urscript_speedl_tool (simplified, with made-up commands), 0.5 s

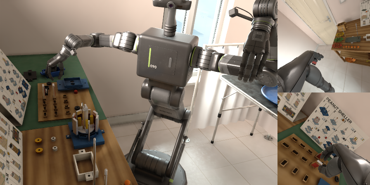R -406 672 1358, 0 100 -2, -92 -1 -40, 22, tips 15 28 124, 24 65 125, 6 65 125, -10 40 66, -21 40 60. L 388 338 842, 0 100 0, 40 0 91, 96, tips 15 12 123, 21 -106 124, 4 -106 125, -13 -107 122, -28 -104 102. Base. Camera 816, 4 47 88, 100 -8 0

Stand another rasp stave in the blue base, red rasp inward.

right: speedl(in_tool([-0.014, 0.017, 0.034, 0.00, 0.00, 0.12]), a=5)
right: rq_move(197)
right: set_thumb([0.000, 0.000, 0.000])
right: set_index([0.000, 0.000, 0.000])
right: set_middle([0.000, 0.000, 0.000])
right: set_ring([0.000, 0.000, 0.000])
right: set_little([0.000, 0.000, 0.000])
left: speedl(in_tool([0.000, 0.000, 0.000, 0.00, 0.00, 0.00]), a=5)
left: rq_move(0)
left: set_thumb([0.000, 0.000, 0.000])
left: set_index([0.000, 0.000, 0.000])
left: set_middle([0.000, 0.000, 0.000])
left: set_ring([0.000, 0.000, 0.000])
left: set_little([0.000, 0.000, 0.000])
set_base([0.000, 0.000, 0.000])
